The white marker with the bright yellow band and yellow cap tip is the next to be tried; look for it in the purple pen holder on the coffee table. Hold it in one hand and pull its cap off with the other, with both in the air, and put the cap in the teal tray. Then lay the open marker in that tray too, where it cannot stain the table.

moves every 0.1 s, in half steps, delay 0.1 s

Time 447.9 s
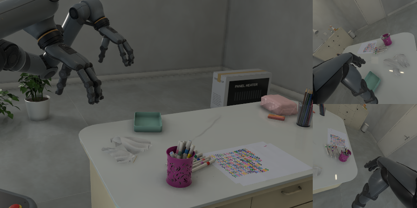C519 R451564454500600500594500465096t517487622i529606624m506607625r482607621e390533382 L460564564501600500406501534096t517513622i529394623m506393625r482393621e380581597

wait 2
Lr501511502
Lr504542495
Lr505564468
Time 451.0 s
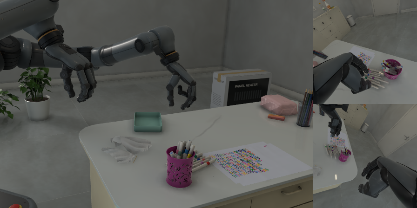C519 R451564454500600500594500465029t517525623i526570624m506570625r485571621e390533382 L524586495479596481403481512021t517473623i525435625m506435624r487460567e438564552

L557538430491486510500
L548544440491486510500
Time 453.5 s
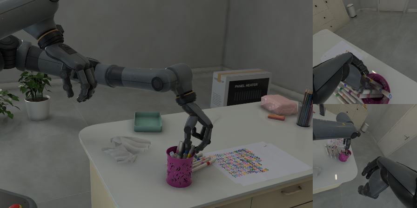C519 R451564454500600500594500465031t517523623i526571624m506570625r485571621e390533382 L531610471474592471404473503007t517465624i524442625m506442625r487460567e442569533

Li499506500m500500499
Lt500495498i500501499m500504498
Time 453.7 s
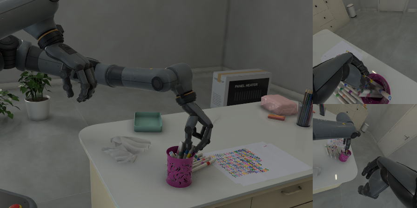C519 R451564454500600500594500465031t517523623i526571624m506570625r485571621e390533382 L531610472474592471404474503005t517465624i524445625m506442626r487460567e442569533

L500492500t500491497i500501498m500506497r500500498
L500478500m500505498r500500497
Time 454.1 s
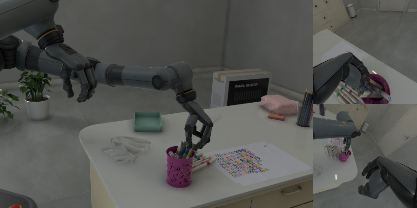C519 R451564454500600500594500465031t517523623i526571624m506570625r485571621e390533382 L531608472474592471404473503001t517462623i524445624m506444624r487460565e442569533

L499420498t501491498m500505499r500500497
L500408500t500491497i500505498m500506498
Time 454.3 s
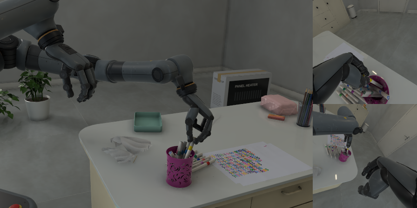C519 R451564454500600500594500465031t517523623i526571624m506570625r485571621e390533382 L531601472474592471404474503001t518462623i524445624m506443624r487460564e442566533

L501410502501500502500t500490496r500500497
L500414500t500489496i500505498m500507497
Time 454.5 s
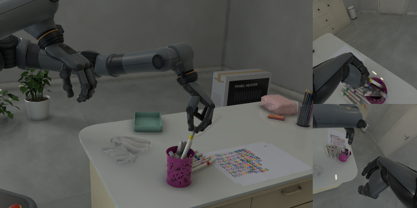C519 R451564454500600500594500465031t517523623i526571624m506570625r485571621e390533382 L531589472474592471404473503000t518461623i524446624m506444625r487460561e444559531

L499432498
L500454500r500499498
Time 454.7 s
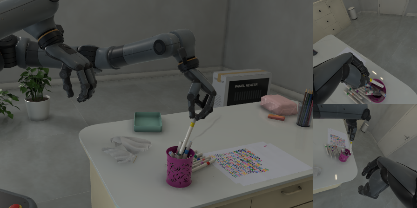C519 R451564454500600500594500465031t517523623i526571624m506570625r485571621e390533382 L531579471473592471404473504000t517461623i524447624m506444625r487460560e444555529

L500478500
hold
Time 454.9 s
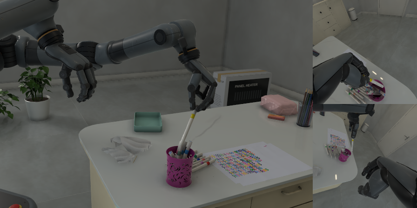C519 R451564454500600500594500465031t517523623i526571624m506570625r485571621e390533382 L531576471473592471404473504000t517461623i524447624m506444625r487459559e444553528

L500498500r500499498
hold
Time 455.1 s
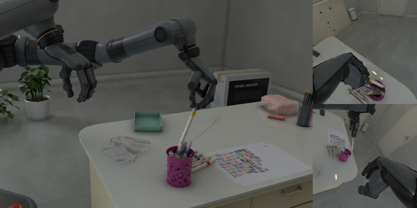C519 R451564454500600500594500465031t517523623i526571624m506570625r485571621e390533382 L531575472473592471404473504000t517461623i524447624m506444625r487459558e444553528

hold
hold
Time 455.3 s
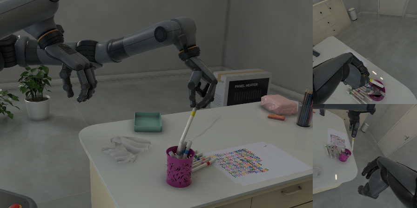C519 R451564454500600500594500465031t517523623i526571624m506570625r485571621e390533382 L531575472473592471404473504000t517461623i524447624m506444625r487458557e444553528

R510506520506500498500 L484498519499496503500
R520514542511502496500 L467496542496492506500e492522571
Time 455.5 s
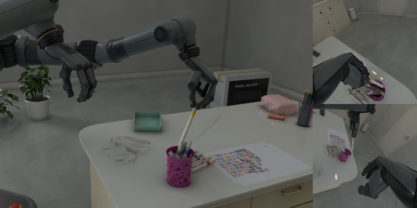C519 R451564454501600501594500465031t517523623i526571624m506570625r485571621e391533383 L530575472473592471404472503000t517461623i524447624m506444625r487458557e444554531

R530520564517504494500 L452496567493490509500r500499500e486526595
R539526575522504490500 L440496580493488511500t501487496m500508496e475528605
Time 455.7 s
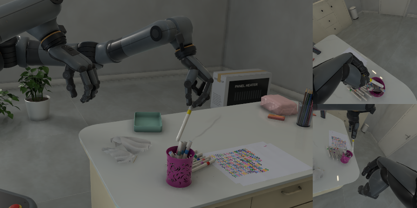C519 R453566458502600505593500465031t517523623i526571624m506570625r485571621e392534385 L527575476472591469404471501000t517461623i524447624m506444625r487458557e443556535

R540532579526504488500 L436498586493486511500t501485495i500506498m500509496
R541534581529506487500 L435500588492486512500m500510495
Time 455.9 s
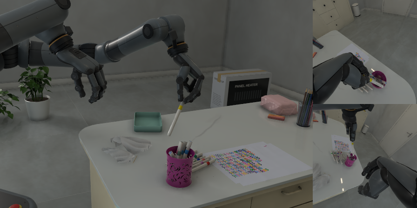C519 R459569469506599515593500463031t517523623i526571624m506570625r485571621e398538391 L519574487471589464406467496000t517461623i524447624m506444625r486457556e439561553

R540534579531506486500 L435502588492488514500
R536536574533506486500 L435504588492488514500
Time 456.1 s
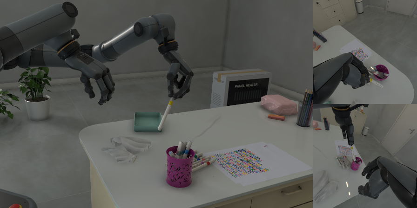C519 R463573479511596525592500461031t517523623i526571624m506570625r485571621e400542396 L512574496470586460407464492000t518460623i524447624m506444625r486457557e433563564

R533536567533506486500 L435506588492486514500
R529536560533506486500 L435508588491484516500
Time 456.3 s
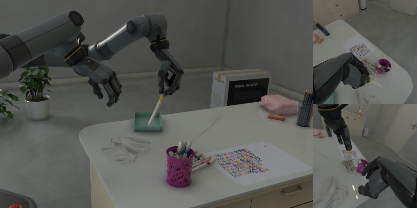C519 R466576485515593534591500459031t517523623i526571624m506570625r485571621e401544397 L507574503469584456409461489000t518461623i524447624m506444625r486457557e430563568

R524536549533506486500 L431512585489482517500
R519536540533506486500e500558504 L432516576489480517500
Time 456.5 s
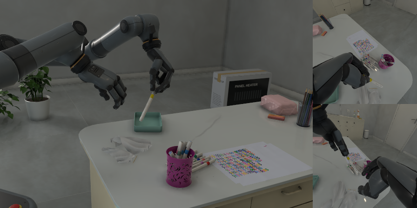C519 R470580492520587544590501457031t517523623i526571624m506570625r485571621e402548400 L500575513468581452411456485000t518461623i524447624m506444625r486457557e423564578

R513530529524504489500 L448516549492486514500
R510526520512502493500 L463514522495492510500
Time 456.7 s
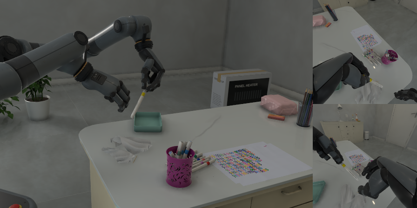C519 R473584498526579556589502455031t517523623i526571624m506570625r485571621e402556401 L491577522467577445416449479000t518461623i524447624m506444625r486457557e411563588

R506516511 L481510507498496507500
hold
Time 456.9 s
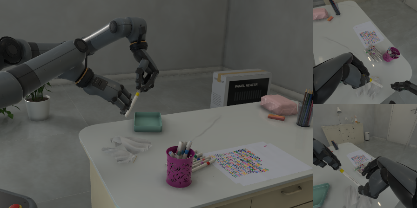C519 R474587500528577558589502455031t517523623i526571624m506570625r485571621e402558402 L487579524467575443418447478000t518461623i524447624m506444625r486457557e409564589

R499500498
hold
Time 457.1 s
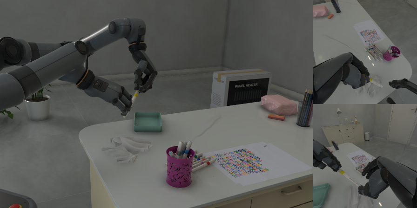C519 R474587500528576558589502455031t517523623i526571624m506570625r485571621e402558402 L487579524466575443419446478000t518461623i524447624m506444625r486457557e409564589

hold
hold
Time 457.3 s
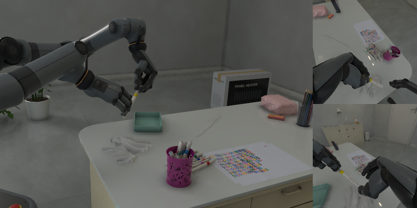C519 R474587500528576558589502455031t517523623i526571624m506570625r485571621e402558402 L487579524466575443419446478000t518461623i524447624m506444625r486457557e409564589

R508514510503502501500t500504500i500496500m500496500r500496500
R515528522i500498500m500499500
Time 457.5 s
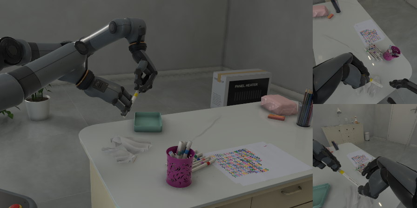C519 R475588501528576558589502454030t517524623i526570624m506570625r485570621e403558403 L487579524466575443419446478000t518461623i524447624m506444625r486457557e409564589

R517534528502502499500t500501500i500499500m500498500r500498500
R513532525504502499500t500501500i500499500m500499500r500498500
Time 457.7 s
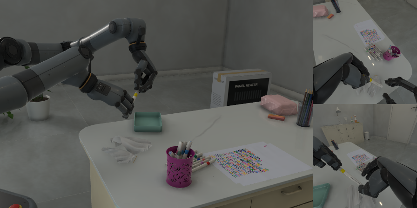C519 R477592504528576559589502454026t517526623i525568624m506568625r486568621e403560406 L487579524466575443419446478000t518461623i524447624m506444625r486457557e409564589

R509526518t500507498i500496499m500497499
R507516512t500501500i500499500m500499500 L499500498
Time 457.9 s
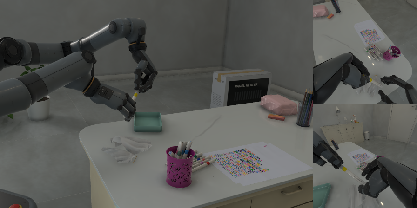C519 R477595506529575559588503453026t517526623i525568624m506568625r486567621e404561407 L487579524466575443419446478000t518461623i524447624m506444625r486457557e409564589

Rt500506499i500497499m500498499 Lt500485494
R501502502t500497501i500500501m500500501
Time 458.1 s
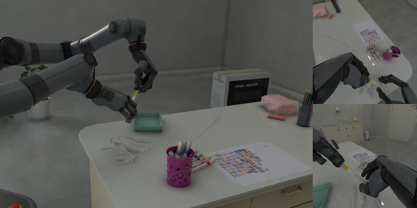C519 R478596507529575559588503453021t517529623i525566624m506566624r486567621e404562409 L487579524466575443419446478000t518461623i524447624m506444625r486457557e409564589

Rt500501500m500499500r500495500
Rt500498501i500501501r500497500
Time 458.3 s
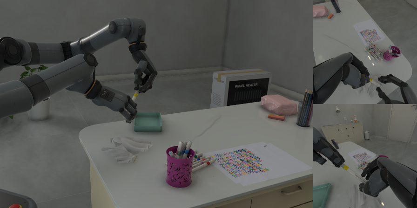C519 R478596507529575559588503453021t517529623i525566625m506566625r486566621e404562409 L487579524466575443419446478000t517460623i524447624m506444625r486457557e409564589

Rt500502501i500495500m500495500r501494500
Rt500503501r501494500
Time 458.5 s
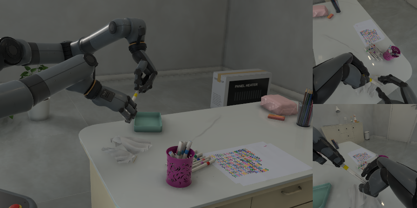C519 R478596507529575559588503453020t517529623i525566625m506565624r486563621e404562409 L487579524466575443419446478000t517460623i524447624m506444625r486457557e409564589

Rt500504500i499494500m500495500
Rt500505500i499495500m500495500r501494500
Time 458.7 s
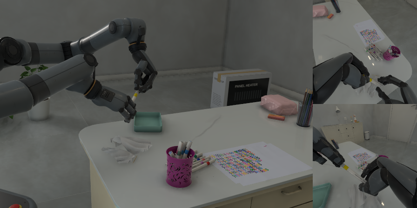C519 R478596507529575559588503453015t517531624i525562625m506562625r486559621e404562409 L487579524466575443419446478000t517460623i524447624m506444625r486457557e409564589

Rt500505500i499495500m500495500r501494500
Rt500505500i499494500m500495500r501494500
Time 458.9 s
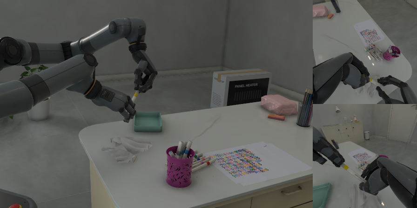C519 R478596507529575559588503453010t517533624i525559625m506559625r487556621e404562409 L487579524466575443419446478000t517460623i524447624m506444625r486457557e409564589

Rt500500499i500497500m500494500
Rt500507498i500496498m500498499
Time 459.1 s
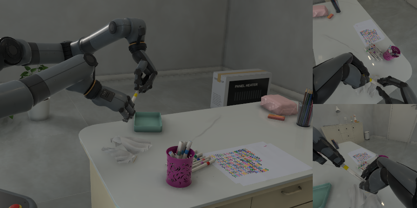C519 R478596507529575559588503453007t517533624i524557626m506557625r487552621e404562409 L487579524466575443419446478000t517460623i524447624m506444625r486457557e409564589

Rt501514495i500494497m500498498
Rt502520493i499492496m500498497
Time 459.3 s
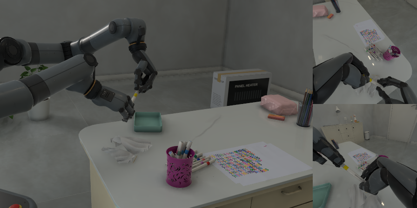C519 R478596507529575559588503453006t517534624i524557625m506557625r487551621e404562409 L487579524466575443419446478000t517460623i524447624m506444625r486457557e409564589

Rt502518494i499491497m500496498 L500498500
Rm500495498 L501496504
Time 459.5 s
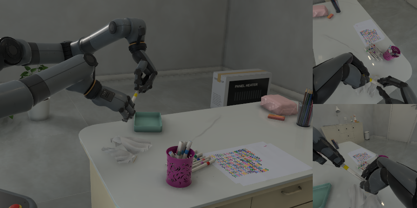C519 R478596507529575559588503453005t517536623i524557625m506558624r487551621e404562409 L487579524466575443419446478000t518460623i524447624m506444625r486457557e409564589

Rt502515495i499490496m500494498 L505492507
Ri499489496 L506488511
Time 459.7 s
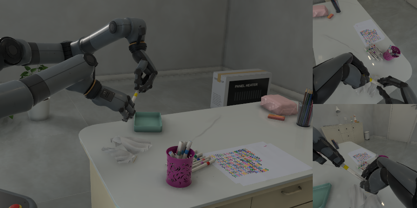C519 R478596507529575560588503453005t517537623i524558625m506558625r487551621e404562409 L487578524466574443419446478000t518460623i524447624m506444625r486457557e409563589

L507486512
L510482515
